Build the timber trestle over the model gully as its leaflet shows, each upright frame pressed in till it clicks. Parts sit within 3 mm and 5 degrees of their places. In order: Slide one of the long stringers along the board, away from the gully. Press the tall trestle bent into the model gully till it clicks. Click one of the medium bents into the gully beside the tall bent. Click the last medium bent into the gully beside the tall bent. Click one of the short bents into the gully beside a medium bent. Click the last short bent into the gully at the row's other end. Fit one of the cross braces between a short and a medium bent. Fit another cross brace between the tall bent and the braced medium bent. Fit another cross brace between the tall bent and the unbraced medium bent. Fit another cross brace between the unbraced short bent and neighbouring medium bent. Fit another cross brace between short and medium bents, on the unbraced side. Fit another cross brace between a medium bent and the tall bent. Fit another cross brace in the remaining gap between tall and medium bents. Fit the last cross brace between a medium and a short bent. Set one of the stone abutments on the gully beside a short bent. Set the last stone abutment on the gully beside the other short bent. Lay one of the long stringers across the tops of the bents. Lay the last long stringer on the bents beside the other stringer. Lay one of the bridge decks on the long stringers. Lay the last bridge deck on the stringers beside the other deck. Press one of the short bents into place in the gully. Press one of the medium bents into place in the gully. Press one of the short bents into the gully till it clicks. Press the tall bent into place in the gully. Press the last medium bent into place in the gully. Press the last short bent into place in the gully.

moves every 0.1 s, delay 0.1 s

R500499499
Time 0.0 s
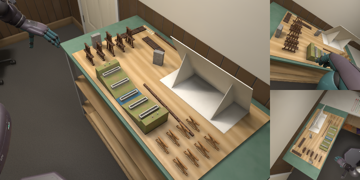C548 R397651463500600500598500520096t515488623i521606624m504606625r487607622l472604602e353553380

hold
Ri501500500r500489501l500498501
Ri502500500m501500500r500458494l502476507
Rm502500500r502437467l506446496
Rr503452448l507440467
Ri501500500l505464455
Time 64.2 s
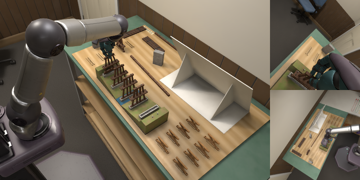C548 R468671466509600499437507578003t515539624i522558624m503557622r490540566l479539560e441584378

R496502496
R498501497499500502500
R500502499498500503500
R503503502497500504500
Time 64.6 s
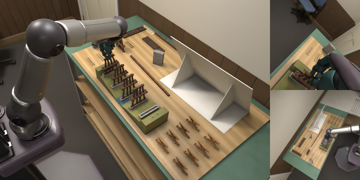C548 R468672465509600499437507578003t515539624i522558624m503557622r490540566l479539560e441585378

R505503503497500504500
R503501502497500504500
hold
hold
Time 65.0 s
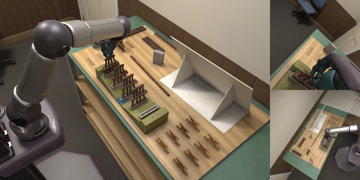C548 R469673466504600495437506577003t515539624i522558624m503557622r490540566l479539560e445587380

R500499499500500500500
hold
hold
R500501500
R500503500
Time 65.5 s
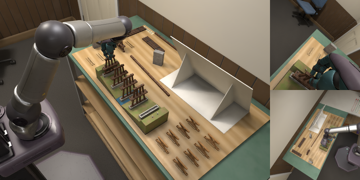C548 R469673466503600494437506577003t515539624i522558624m503557622r490540566l479539560e445587380

R500506500
R500507499
hold
hold
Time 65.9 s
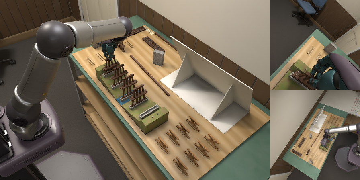C548 R469674467503600495437506577003t515539624i522558623m503556622r490540566l479539560e446588380

R500504499
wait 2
Rt500507498i500497499m500497499
Rt499500500i500499500m500499500
Rt500498500i500502500m500502500
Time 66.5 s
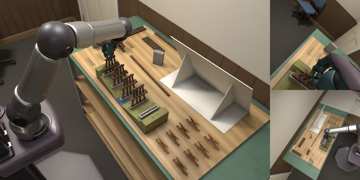C548 R469675467503600495437506577003t515539624i522558623m503556621r490540566l479539560e446588380

R500500499t500496499i500504500m500504500
R499490500t500490499i500508500m500508501
R499480503t500491500i501508502m501509503
R500473511501503500500i501503502m502504503
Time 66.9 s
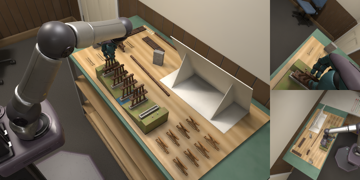C548 R469674467503600495437506577017t515531624i522564624m503563622r490540566l479539560e446588381

R502473519501508500500m502501502
R503478526501516500500
R503483530501524499500m501500500
R503489535501530499500i501500500
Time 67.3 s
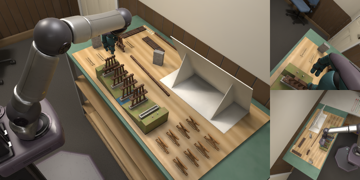C548 R470667472503600495443506582023t515527624i523566626m505565625r490540566l479539560e444586382

R503492539501533499500t500501500
R504496543501534499500
R505499546502534499500
R505502547502534498500
